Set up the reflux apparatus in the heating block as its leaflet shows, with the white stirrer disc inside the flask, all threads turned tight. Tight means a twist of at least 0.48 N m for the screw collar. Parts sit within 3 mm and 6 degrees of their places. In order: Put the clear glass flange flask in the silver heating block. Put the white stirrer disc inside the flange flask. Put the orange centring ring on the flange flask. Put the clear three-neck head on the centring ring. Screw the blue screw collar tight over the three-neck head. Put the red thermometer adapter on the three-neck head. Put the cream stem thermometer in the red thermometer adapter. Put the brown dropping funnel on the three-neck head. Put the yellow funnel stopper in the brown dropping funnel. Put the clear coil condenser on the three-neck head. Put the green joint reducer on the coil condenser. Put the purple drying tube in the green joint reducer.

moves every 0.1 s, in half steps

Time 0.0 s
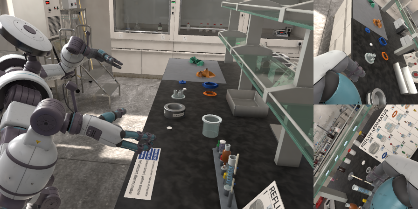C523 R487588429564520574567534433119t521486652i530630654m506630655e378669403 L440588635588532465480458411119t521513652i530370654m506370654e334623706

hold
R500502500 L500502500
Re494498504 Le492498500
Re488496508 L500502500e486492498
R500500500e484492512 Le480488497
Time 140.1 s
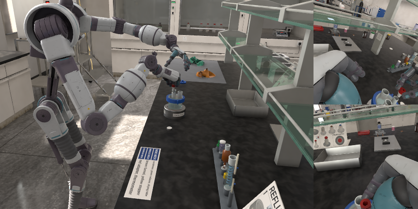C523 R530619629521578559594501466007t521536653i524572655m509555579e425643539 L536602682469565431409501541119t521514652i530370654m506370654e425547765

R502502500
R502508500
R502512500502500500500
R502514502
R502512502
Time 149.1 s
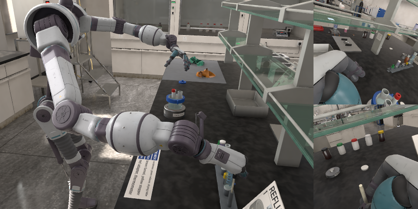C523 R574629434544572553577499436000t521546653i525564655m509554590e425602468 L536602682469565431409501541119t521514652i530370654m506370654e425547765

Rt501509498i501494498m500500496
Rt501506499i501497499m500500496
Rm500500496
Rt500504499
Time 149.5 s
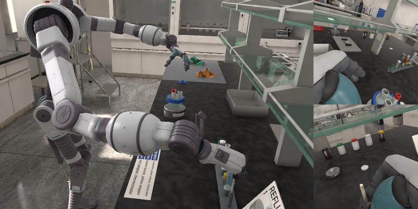C523 R574629434544572553577499436000t522547653i526564655m509554585e425602468 L536602682469565430409501541119t521514652i530370654m506370654e425547765

Ri500496499m500501498
hold
hold
hold
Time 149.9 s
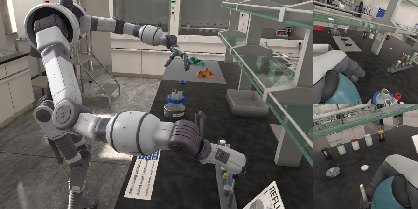C523 R574629434544572553577499436000t521546653i525564655m509555583e425602468 L536602682469565431409501541119t521514652i530370654m506370654e425547765

hold
hold
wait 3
Rt500503499i500498499
Rt499500500i500501500
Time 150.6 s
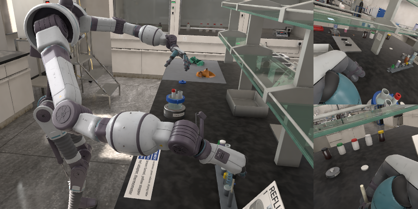C523 R574629434544572553577499436000t521546654i525564655m509555583e425602468 L536602682469565431409501541119t521514652i530370654m506370654e425547765

Rt500499500
hold
Ri499503501
Rt500500499i499504501
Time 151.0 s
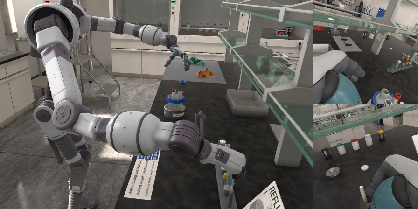C523 R574629434544572553577499436000t521544654i525564655m509555583e425602468 L536602682469565431409501541119t521514652i530370654m506370654e425547765

Rt500496500i499509501m500500501
Rt500492499i498516501m500500505
Rt500490500i498515500m500500507
Rt500492500i498514500m500500507
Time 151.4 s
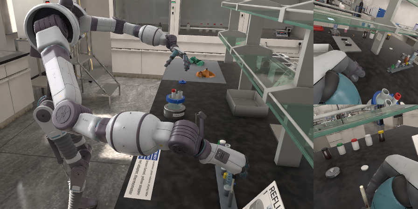C523 R574629434544572553577499436010t521535653i523578656m509555589e425602468 L536602682469565431409501541119t521514652i530370654m506370654e425547765

Rt500496500i499505499m500499504
Rt500499500m500500502
Rt500502500i500499499m500500501
Rm500500501
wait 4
R500498498
R497498495
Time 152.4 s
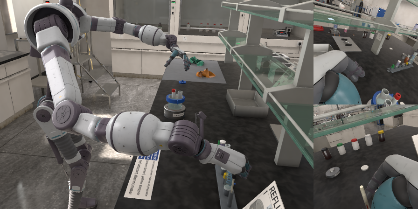C523 R574629434544572553577499436012t521535653i523580655m509554593e425602468 L536602682469565431409501541119t521514652i530370654m506370654e425547765

R495496493
R492498491
R495498493
R497498496
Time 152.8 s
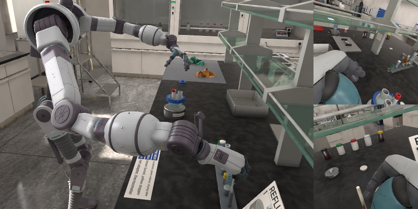C523 R572629432544572553577499436012t521535653i523580655m509554593e425602468 L536602682469565430409501541119t521514652i530370654m506370654e425547765

hold
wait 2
Rt500503500i500497500
R500500502t500505500i501495500
Rt500505500i501495500
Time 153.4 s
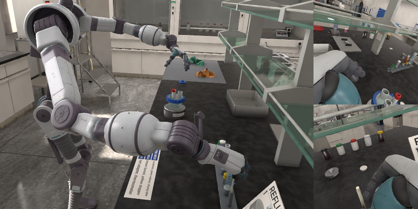C523 R572628432544572553577499436008t521538653i523578655m509554593e425602468 L536602682469565431409501541119t521514652i530370654m506370654e425547765

Rt500505500i501495500
Rt500504500i500495500
Rt500504500i500495500
Rt500504500i501495500
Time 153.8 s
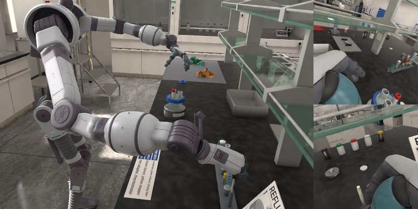C523 R572628432544572553577499436000t522543653i524572655m509554593e424602468 L536602682469565431409501541119t521514652i530370654m506370654e425547765

Rt500505500i501495500
Rt500505500i501495500
Rt500502499i500498499
Rt500505498i501495498m500500498
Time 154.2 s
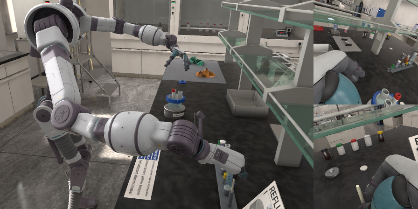C523 R572628432544572553577499436000t522546654i525569656m509554593e424602468 L536602682469565431409501541119t521514652i530370654m506370654e425547765

Rt500508497i501492497m500499496
Rt500509497i501491497
Rt501509497i501491497m500500496
Rm500500496
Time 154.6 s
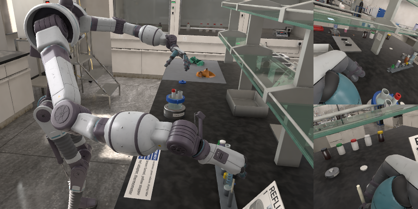C523 R572628432544572553577499436000t521546653i525568655m509553589e424602468 L536602682469565431409501541119t521514652i530370654m506370654e425547765

Rm500500496
Rm500500496
hold
Rm500500496
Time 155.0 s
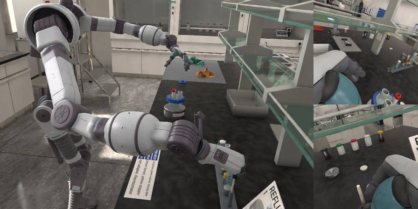C523 R572628432544572553577499436000t521546653i525568655m509554583e424602468 L536602682469565431409501541119t521514652i530370654m506370654e425547765

hold
hold
R500490500m500501498
R500476500
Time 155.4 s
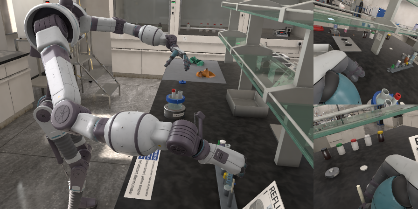C523 R572628432544572553577499436000t521546653i525568655m509554580e424602468 L536602682469565431409501541119t521514652i530370654m506370654e425547765

R500454498
R500438500m500501499
R500426500
R495426505
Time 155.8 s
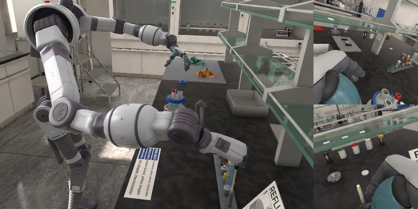C523 R573617432545572553577499436000t521547653i525568655m509555579e424598465 L536602682469565431409501541119t521514652i530370654m506370654e425547765

R478438523
R456456545
R432470570
R417476586
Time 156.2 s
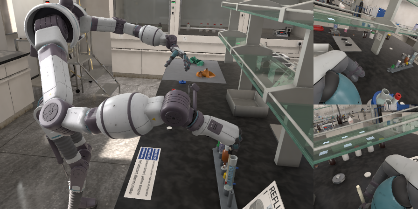C523 R565606440545572552577499436000t521547653i525568655m509556578e414599462 L536602682469565430409501541119t521514652i530370654m506370654e425547765

R412480601
R417482608
R431484614
R446484617
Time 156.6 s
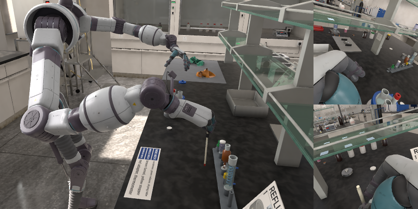C523 R549602461546572552576498435000t521547653i525568655m509555578e398607463 L536602682469565430409501541119t521514652i530370654m506370654e425547765

R457482621500498502500
R465482623
R470482624
R475480623
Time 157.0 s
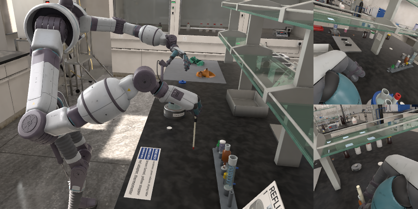C523 R541598485545573552576498435000t521547653i525568655m509555578e393613467 L536602682469565430409501541119t521514652i530370654m506370654e425547765

R480480624
R482480624e524512516
R484482625
R486480625
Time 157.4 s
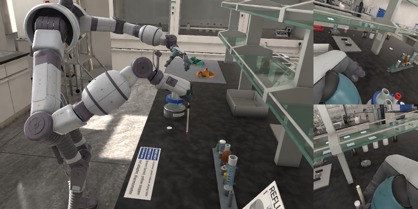C523 R537594510545573552576499436000t521547653i525568655m509555578e398616471 L536602682469565431409501541119t521514652i530370654m506370654e425547765

R490480624
R492480624500500502500
R492480624
R492480624
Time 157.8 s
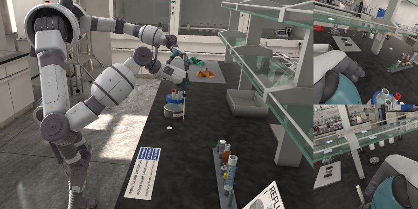C523 R536590535545573552576499435000t521547653i525568655m509555578e409620478 L536602682469565431409501541119t521514652i530370654m506370654e425547765

R492480624
R492480624
R492480624e582510565
R492480624e584508573
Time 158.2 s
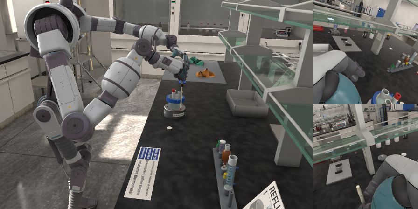C523 R534586560545573552576499436000t521547653i525568655m509555578e425623490 L536602682469565431409501541119t521514652i530370654m506370654e425547765

R494480624e583508581
R492480626e581508592
R492480626e578504597
R492478624e573500602
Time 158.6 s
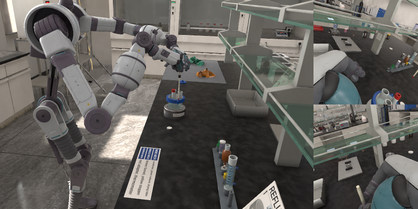C523 R533582582545573552577499436000t521547653i525568655m509555578e441625507 L536602682469565431409501542119t521514652i530370654m506370654e425547765

R492480624498500500500e570496604
R492480624e564492608
R492482624e558488607
R493482618e551486602
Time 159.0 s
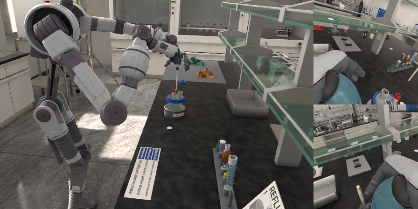C523 R531577610545573551576499436000t521547653i525568655m509555578e454624529 L536602682469565431409501541119t521514652i530370654m506370654e425547765

R494490603t503508498e538488588
R494498583e524492569
R496508552
R498514523
